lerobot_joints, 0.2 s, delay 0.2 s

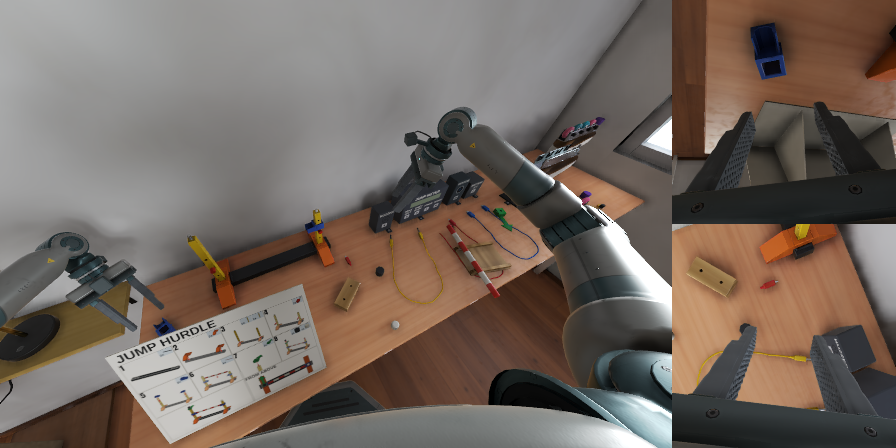R joints 57 48 -44 101 -97 96 -33, 623 -280 311, 9 33 -94, 97 -24 0, 60. L joints 35 61 -44 73 -84 102 47, 449 502 121, -41 -42 -81, 68 -73 4, 66. Torso joints 826. Base. Head -9 48. Camera 133 -11 789, 66 -10 -75, -15 -99 0
{"right_j1.pos": 56.8, "right_j2.pos": 48.3, "right_j3.pos": -43.6, "right_j4.pos": 100.9, "right_j5.pos": -97.3, "right_j6.pos": 96.0, "right_j7.pos": -33.2, "right_grip.pos": 47, "left_j1.pos": 35.3, "left_j2.pos": 60.9, "left_j3.pos": -43.9, "left_j4.pos": 73.0, "left_j5.pos": -83.9, "left_j6.pos": 102.3, "left_j7.pos": 46.5, "left_grip.pos": 51, "t1.pos": 825.6, "forward.pos": 0.0, "left.pos": 0.0, "turn_left.pos": 0.0, "pan.pos": -8.6, "tilt.pos": 48.1}

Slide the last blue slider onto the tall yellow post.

{"right_j1.pos": 56.8, "right_j2.pos": 48.3, "right_j3.pos": -43.6, "right_j4.pos": 100.9, "right_j5.pos": -97.3, "right_j6.pos": 96.0, "right_j7.pos": -33.2, "right_grip.pos": 47, "left_j1.pos": 35.1, "left_j2.pos": 57.3, "left_j3.pos": -46.3, "left_j4.pos": 65.8, "left_j5.pos": -87.9, "left_j6.pos": 100.4, "left_j7.pos": 42.7, "left_grip.pos": 51, "t1.pos": 825.7, "forward.pos": 0.0, "left.pos": -0.2, "turn_left.pos": 0.0, "pan.pos": -8.7, "tilt.pos": 48.1}
